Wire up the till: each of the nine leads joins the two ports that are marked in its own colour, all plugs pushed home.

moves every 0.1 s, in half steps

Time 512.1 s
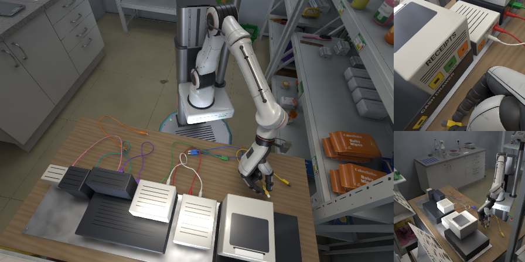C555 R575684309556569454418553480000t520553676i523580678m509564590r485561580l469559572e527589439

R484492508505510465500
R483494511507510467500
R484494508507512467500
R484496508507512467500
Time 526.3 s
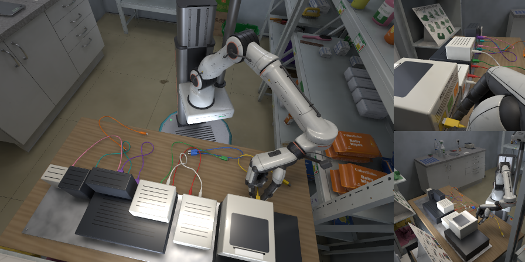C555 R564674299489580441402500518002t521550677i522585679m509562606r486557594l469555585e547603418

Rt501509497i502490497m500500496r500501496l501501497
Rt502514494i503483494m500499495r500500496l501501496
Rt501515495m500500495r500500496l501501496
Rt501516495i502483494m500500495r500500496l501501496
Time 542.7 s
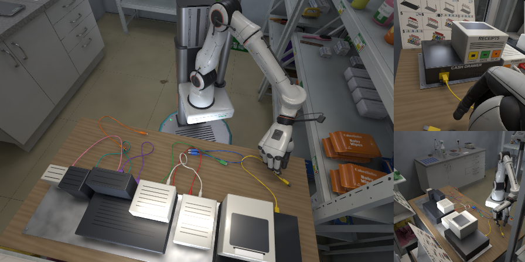C555 R598685331532589466429498429009t521545676i523587678m508562605r486557594l470555584e531588446

R501524516504488499500
R501518504
R498506501
hold
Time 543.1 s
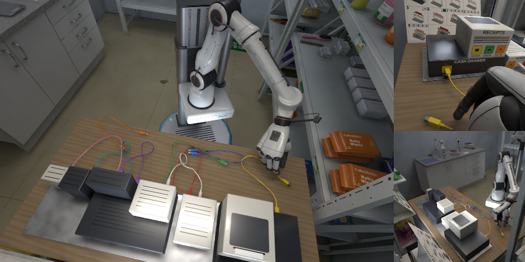C555 R598689333533589470433500426009t521545676i523587678m508562605r486557594l470555584e531588447

Rm499500500
R499498498i500501500
R510500486499500498500
R522504471498500497500
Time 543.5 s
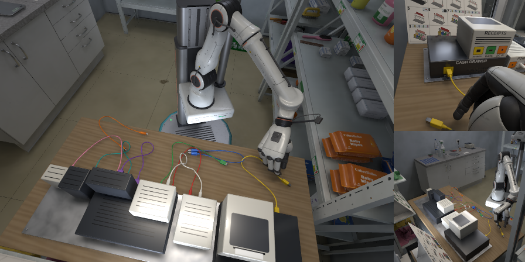C555 R599689332534589470433500426009t521545676i524587678m507562605r486557594l470555584e531589446

R529512461497500495500m499500500
R531520460495500496500i500501500
R521528474495500496500
R508532490i501501500m499499500
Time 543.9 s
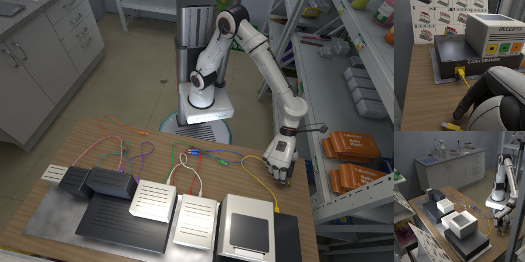C555 R606694324536587468433500426009t521545676i524587678m507562606r486557594l470555584e538591439

R498524501498500497500
R497512502i501502501
R498504501m499500499
R498502501i500501500
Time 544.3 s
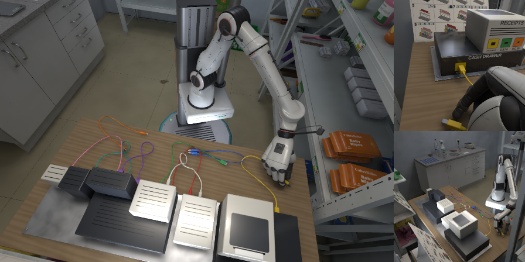C555 R606697324537587467433500426009t521545676i526588678m506562606r486557594l470555584e539592438

Rm499500500
Rm499500500
Ri500501500
Rm499500500
Ri501501500m498500500
R498496501
hold
R498496501i501502501m498499499
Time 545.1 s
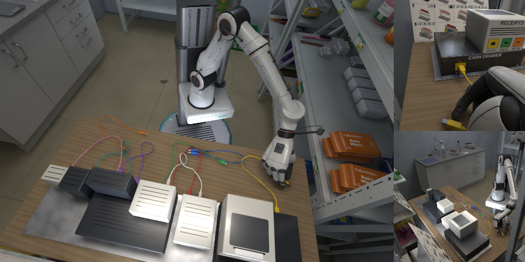C555 R606697324537587467433500426009t521545676i528587678m503562606r486557594l470555584e539592438

hold
Rm498499499
Ri501502500m498500500
Rm498500500
R498494501i501502500m498500500
R497492502
hold
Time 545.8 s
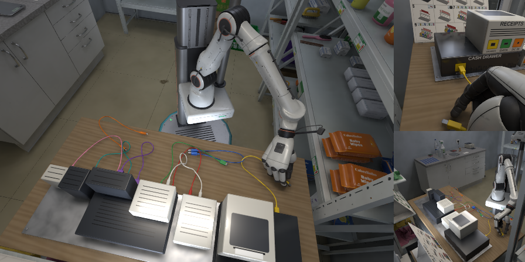C555 R606696324537587467433500426009t521545676i531587678m501562606r486557594l470555584e539592438

hold
hold
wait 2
R498494501
R498490501
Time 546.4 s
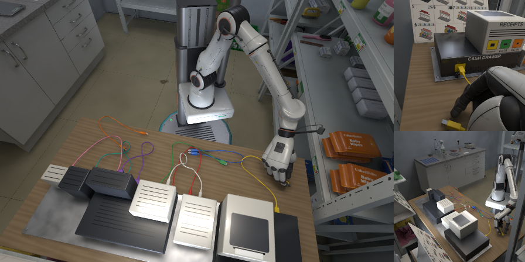C555 R606696324537587467433500426009t521545676i531587678m501562606r486557594l470555584e538592438

Rr499500500
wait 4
Rt500502500i499503500
Rt500504500i499502500
hold
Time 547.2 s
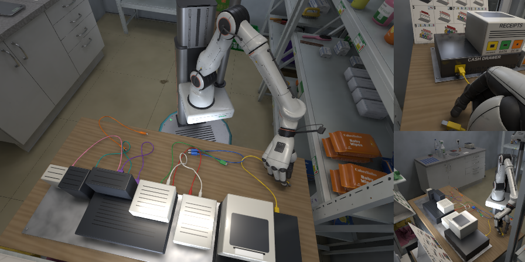C555 R606695324537587467433500426008t521546676i531588678m501562606r485557594l469555585e538591439

Rt500504500i499502500
Rt500503500
Rt500503500
Rt500503500i499507500
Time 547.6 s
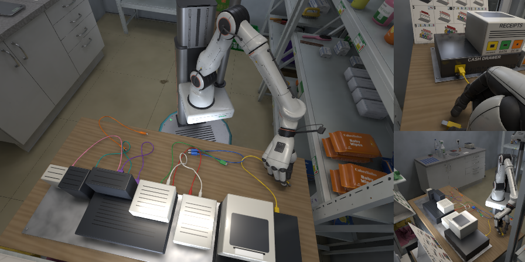C555 R606695324537587467433500426004t522551676i531589678m501562606r485557594l469555585e538591439

Rt500503500
Rt500503500i499507500
Rt499503500i498507500
Rt499503500i498507500
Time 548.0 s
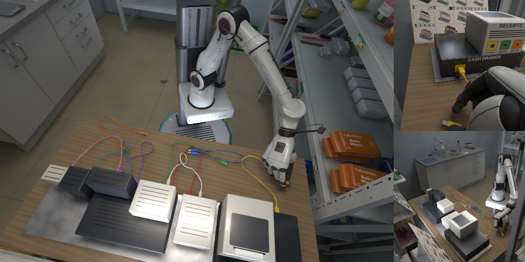C555 R606695324537587467433500426004t522554676i531598678m501562606r485557594l469555585e538591439

Rt500503500i499507500
Rt500503500i499506500
Ri499505500
Rt500502500i499505500
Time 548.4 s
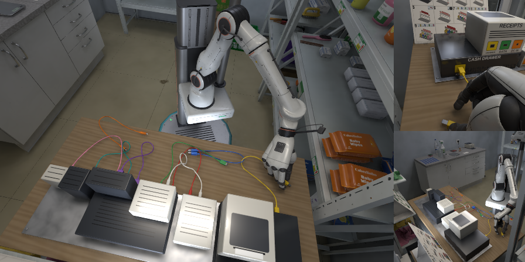C555 R606695324537587467433500426006t521558676i530607678m501562606r485557594l469555585e538591439

Rt500499500i499501500m500500499
Rt501504498i500495499m500500497r500500497l501500498
Rt500502500i499498500m501500500r499500500l501500500
Rt500501501m500500501
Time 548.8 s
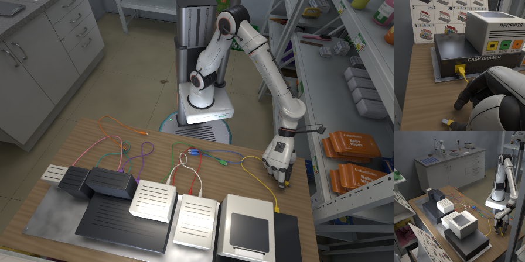C555 R606695324537587467433500426003t522560675i529606677m501562604r485557593l470556583e538591439

Ri499500501
Rt499497500
Rt500497500i499499500
Ri499498500
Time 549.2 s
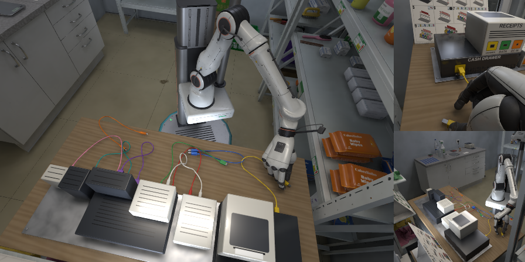C555 R606695324537587467433500426006t521558676i529608678m501561605r484557594l469556585e538591439

Rt500498500
Rt500498500
Rt500502499i499500499
Rt501508497i500494499m500500497r500500497l501500497
Rt501513495i500489498m501499495r500500496l501501496
Rt501512496i500489499m501499495r500500496
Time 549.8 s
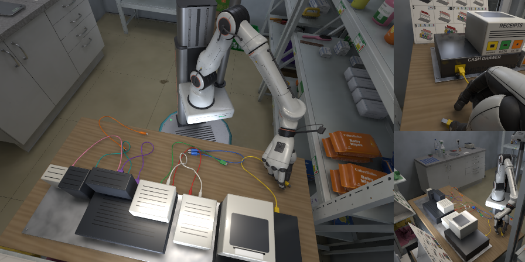C555 R606695324537587467433500426000t522563674i529603677m501561602r484557591l469556582e538591439

Rt501507498i500493499m500499495r500501496l501501496
Rt499490504i498505501m500501505r500500504l501499504
Rt499489505i498504502
Rt499492504
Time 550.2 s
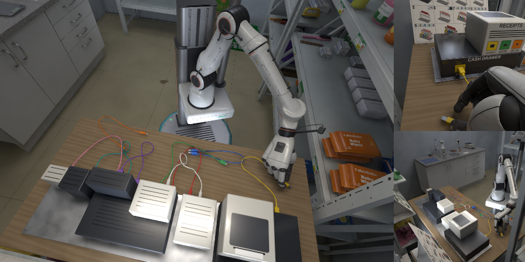C555 R606695324537587467433500426000t522564674i528601677m502561602r484557591l469556582e538591439

Ri499500500
Ri499498499
hold
Ri499499500
hold
Ri498499500
Ri498499500
Rt500500499i499502500m500501501
Rt500506497i499496499m500501499r500500498l501500498
Rt499500500i499500500m500501501r500500499l501500500
Ri498498500
Rr500500501
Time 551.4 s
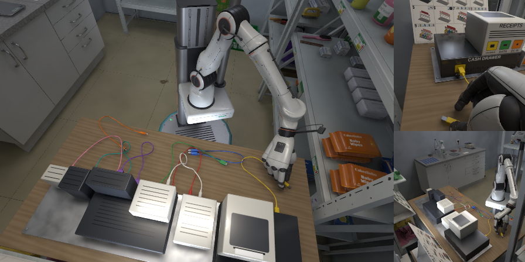C555 R606695324537587467433500426002t521561676i527606678m502561604r484557593l469555584e538591439

hold
Rt501500500
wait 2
Rt500499500i499502500
Rt500504498i499496499m500501499r500500498l501500498
Rt501510496i500490498m501500496r500500496l501500496
Rt501513495i500486498m501499495r500500496
Rt501509497m501499495r500500496l502501496
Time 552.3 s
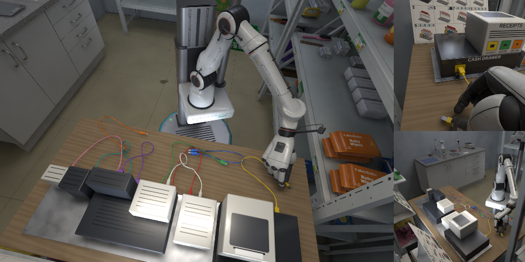C555 R606695324537587467433500426000t522570672i527596677m503560600r485557590l470555581e538591439

Rm500500495r500501496l501501496
Rt499487505i498506502m500502507r499500504l500500504
Rt498487505i497504502
Rt499490504
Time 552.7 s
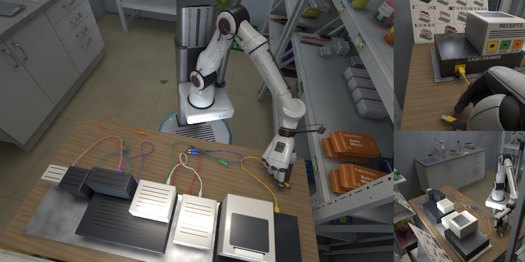C555 R606695324537587467433500426000t521561676i526602679m503560603r484557593l469555584e538591439

Ri498497500
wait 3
Ri499495499
hold
hold
Rt500501499i499500499
Rt501507498i500495499m500502500r500501498l501500498
Rt500499500i499502500m500502502r500501500l501500500
Ri499499500r500500501
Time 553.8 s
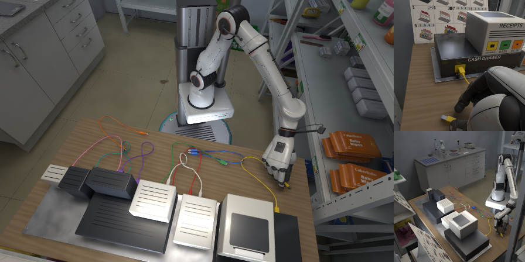C555 R606695324537587467433500426000t522562676i526603678m504561604r484557593l469556584e538591439

Rt499496501r500500501
Ri499498500
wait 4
Rt500504498i499497499m499501500r500500499
Rt501509496i500492498m500501497r500500496l501501496
Rt502513495i501487498m500499495l502501496
Rm500500495r500500496l502501496
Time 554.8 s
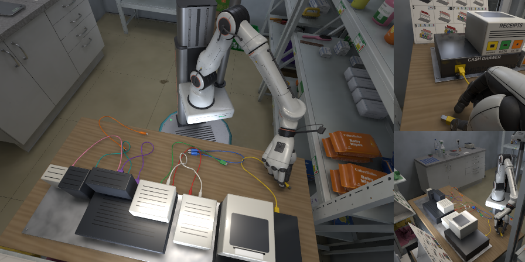C555 R606695324537587467433500426000t522566674i527600677m503561602r484557591l469556582e538591439

Ri500494499m500500495r500501496l501501497
Ri499497499m500500495r500501496l501501497
Rt500502500i499497499m501500496r500501496l500501497
Rt498485505i497509502m501500499r499500500l501500500
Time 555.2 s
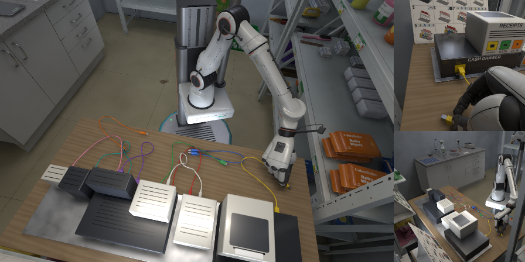C555 R606695324537587467433500426000t523573672i527592676m504561594r485558586l469558577e538591439

Rt498487505i498505502m501501511r499499508l501498507
Ri498503502m501501512
Rt500497501i499499500
Ri499497500
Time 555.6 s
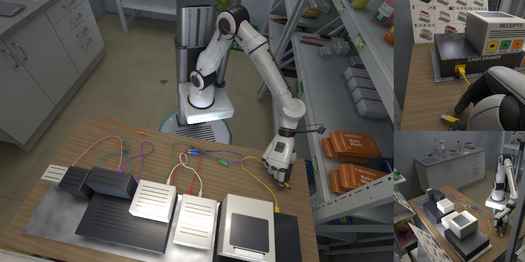C555 R606695324537587467433500426000t521560677i525600678m505560604r484557594l469556584e538591439

Ri499496500
hold
Ri499495499
Ri499494499
hold
Ri500496500
hold
Ri500496500m499501501
Rt500498500i500496499m499501501
Ri500496499
Rm499501501
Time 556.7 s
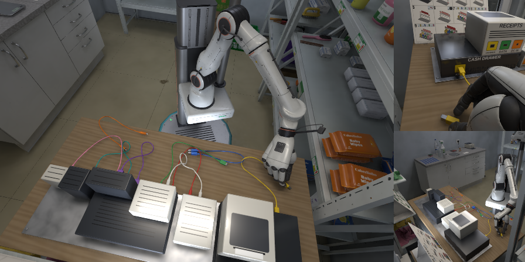C555 R606695324537587467433500426000t521558676i526594678m505561604r484557594l469556584e538591439

Rt500498500i500498500
Rm499501501
Ri500498500m499501501
Rt500498500m499501501
Ri500498500m499501501
Rm498501501
Rt500499500
Rt500499500i500497499
Ri500502499
Rt501505498i501497498m498501499r500500498l501500499
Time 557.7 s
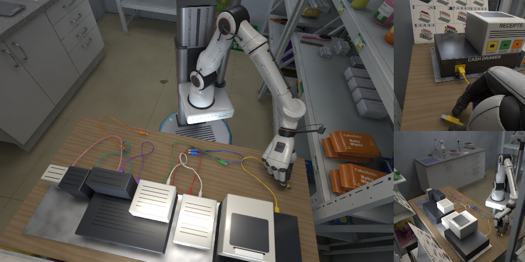C555 R606695324537587467433500426001t521554676i529592678m502561605r484557594l469556584e538591439

Rt502511497i502492498m498500496r500500496l501501496
Rt502514496i502488497m499499495r500500496l502501496
Rt501509497m500499495r500501496l502501496
Rm500499495r500501496l501501497
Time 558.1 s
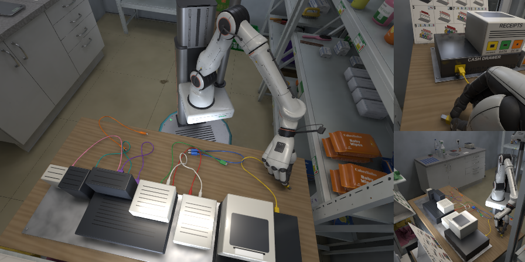C555 R606695324537587467433500426000t523566673i531584675m501561600r484557590l469556581e538591439

Rm500499495r500501496l501501497
Rt500495501i499504501m500500495r500501496l500501497
Rt499491503i498509502m500500495r500501496l500501497
Rt499494502i498506501m500502498r500501497
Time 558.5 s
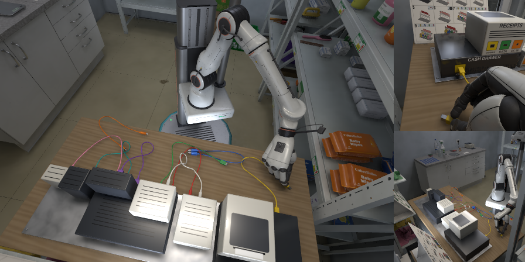C555 R606695324537587467433500426000t522562674i530587676m502560594r484558584l468558576e538591439

Rt500502499i499497499r500502498l501500499
Rt501509497i499491498m499502499r500502498l501500499
Ri498492498m499501498r499502497l501500498
Ri498496499m500501497
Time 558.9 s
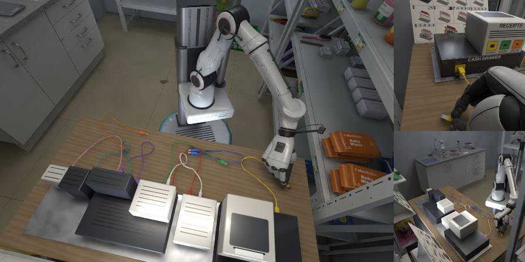C555 R606695324537587467433500426000t522565673i529584675m501562592r485560582l468559575e538591439

Rt499488504i496512503m500500506r500498505l501498504
Rt499493504i497508503m499499515r501497513l501497511
hold
Rt500501501i498499500
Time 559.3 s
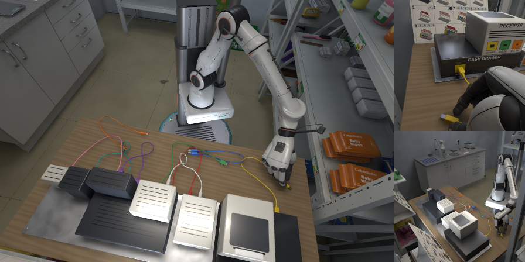C555 R606695324537587467433500426000t521558677i527596679m501559601r485557592l469555583e538591439

hold
Rt500501500i498496499l501500500
Ri498500499
Rt500506498i499495498m500503501r500500498l501500499
Rt500501500i498499500m500503503r499500500l501500500
Rt500499500i498500500
Rr500500501
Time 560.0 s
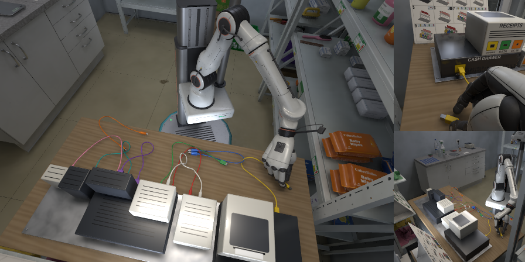C555 R606695324537587467433500426000t521561676i528599678m502560603r484557594l469555584e538591439

Ri499498499
Ri499498499
Ri498499500
Ri498500500m499501502
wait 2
Ri499499500
Rt500498501
hold
Rt500498500
Rt501500499i499503499
Rt501506498i500497499m500501500r500500498l501500499
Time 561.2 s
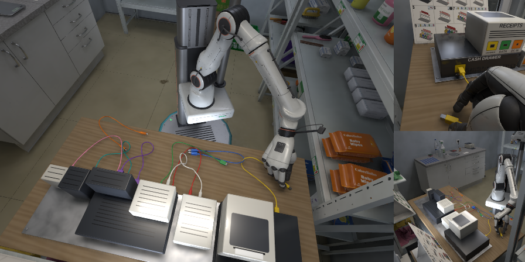C555 R606695324537587467433500426002t521558676i529602678m501561604r485557594l469555585e538591439

Rt501512496i500491498m500500497r500500496l501501496
Rt501514495i500486497m500499495r500500496l502501496
Ri500489498m500499495r500500496l502501496
Rm500499495r500501496l501501497
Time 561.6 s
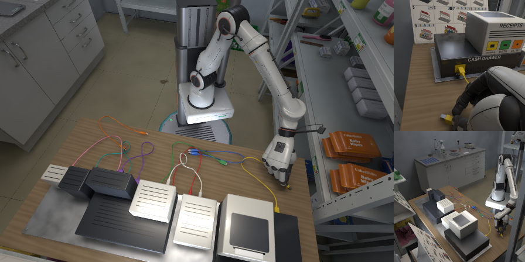C555 R606695324537587467433500426000t523572672i530590676m501560599r485558589l470557580e538591439

Rt500501500i499498500m500500495r500501496l500500497
Rt500501500m500500495r500501496l500500497
Rt500502500i499498500m500500496r500501496l500501497
Ri500497499m500501497r500501496l501501497
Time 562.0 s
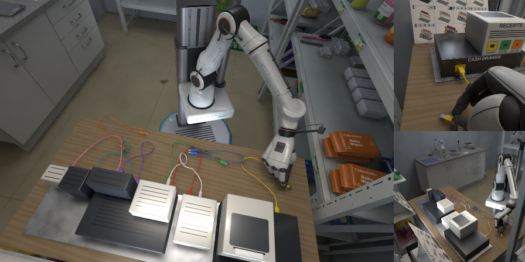C555 R606695324537587467433500426000t522572672i529590676m502560593r485559584l469558576e538591439

Rm500501497r500501496l501501497
Rt500496502i500503501m500500496r500501496l500501497
Rt500491503i499508501m500502498r500501497
Ri499508501m499503501r500501500l501500501
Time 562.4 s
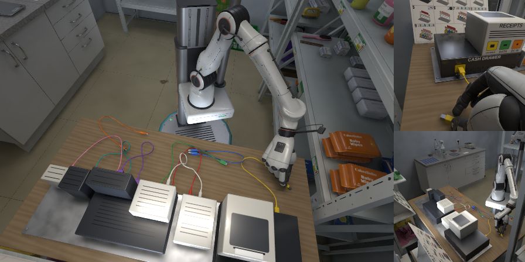C555 R606695324537587467433500426000t522567674i528594677m502561590r485560580l468559572e538591439

Rt500499500i498500500m499502504r500500503l501499503
Rt501509497i499491499m499501503r500500502l501499502
Rt501510496i499490498m500501500r500500499l501500500
Ri499493498m500501498r500501497l500501498
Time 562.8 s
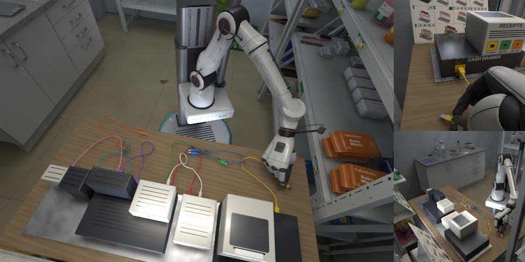C555 R606695324537587467433500426000t523572672i527590676m502563592r485560582l469558574e538591439

Rt500503499m500501497
Rt499496502i498504501m500500496r500501497l500501497
Rt499491503i498508502m500501498l500501499
Rt499492503m499500502r501499502l501499502
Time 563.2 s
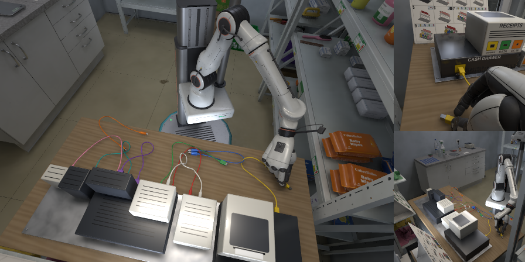C555 R606695324537587467433500426000t522566674i525595677m502564589r485561579l468560572e538591439

Rt501500500i499499500m499499505r501498504l501498504
Rt501509497i500491498m499499504r501499503l501499503
Rt501510496i500489497m499500500r500501499l500501500
Ri500491498m500501498l500501498
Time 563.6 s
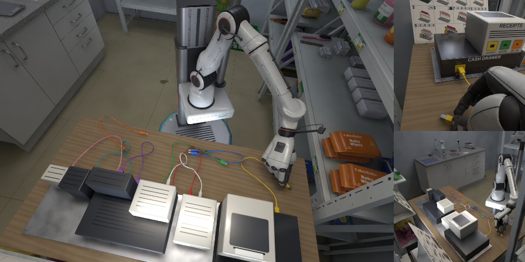C555 R606695324537587467433500426000t522573672i525592676m501563591r485560581l468559574e538591439

Rr500501498
Rt500499501i499498500m500501497r500501497l500501497
Rt499491503i498506501m500501497r500501497
Rt499491503m500500501r500500501l501500501
Rt500498501i499500500m499499505r501499504l501498504
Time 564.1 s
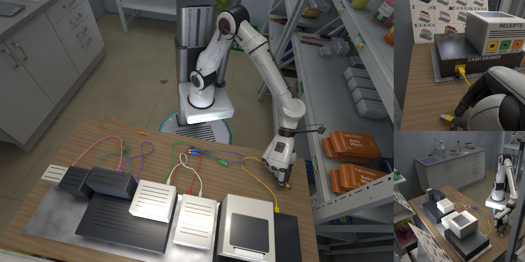C555 R606695324537587467433500426000t522566674i523595677m502564588r485561578l468560572e538591439

Rt501508497i501491498m499499504l501498503
Rt501510497i501489498m499500501r501500500l501500500
Rm500501499r500501498
Rm500501499l500501498
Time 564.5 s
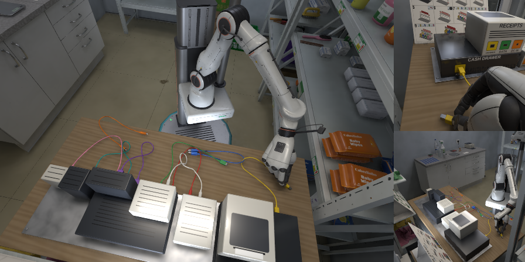C555 R606695324537587467433500426000t522573672i524592676m502563590r486560581l468559574e538591439

Rt500499500i499497499m500501498r500502497l500501498
Rt499487504i498502502m499498516r501496514l501496512
Rt499487504m499498517
hold
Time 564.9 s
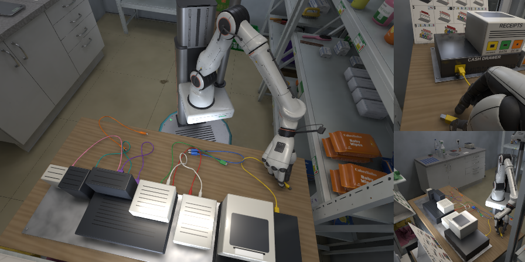C555 R606695324537587467433500426000t521562676i524601679m501558600r486556592l469555584e538591439

hold
Rm501504505r500501501
Ri498492499r499501501
Ri499492499l501500500
Rr499500500
Rt500500499i499494498
Rt501506497i500489497m500504502r500500498l501501498
Rt501512496i500483497m500502499r500500496l501501496
